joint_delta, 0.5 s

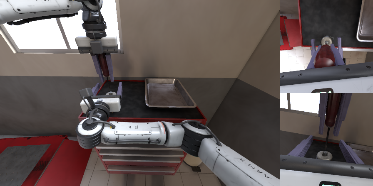R joints 68 -11 -82 91 -22 -92 -102, 560 162 168, 99 11 -1, 11 -99 0, 97. L joints 128 22 -110 68 -61 96 52, 540 159 213, 11 2 -99, 18 -98 0, 32. Torso joints 365. Camera 159 2 393, 83 2 -56, 2 -100 0

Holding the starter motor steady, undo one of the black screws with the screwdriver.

R510498511505508496488403 L500500500500500500501490
